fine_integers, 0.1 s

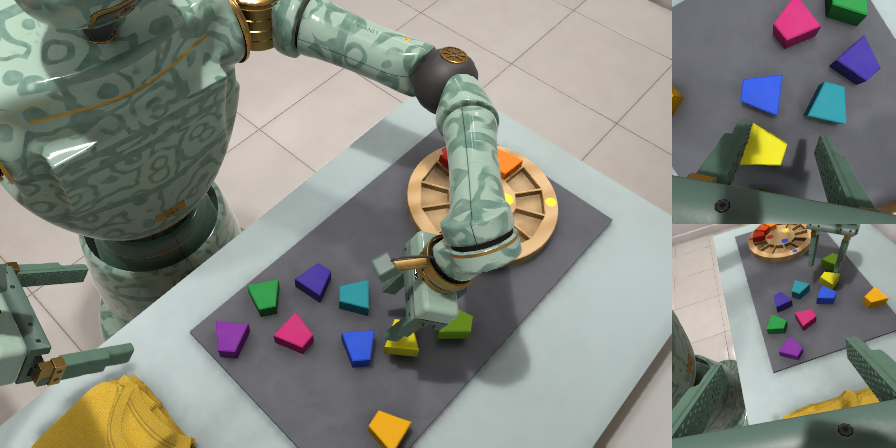R 444 -187 1012, 8 77 -63, 100 -6 5, 110. L 596 122 847, -26 -29 -92, -76 65 1, 60. Base. Camera 825 -171 1600, -43 36 -83, 64 77 0
44448,-18746,101174,-17462,-16835,-8785,11000,59562,12249,84662,11630,-25074,2248,5977,0,0,0

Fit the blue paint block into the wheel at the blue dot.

44432,-18739,101189,-17450,-16834,-8798,11000,60392,9528,83914,12113,-23972,3126,5977,18,15,-5
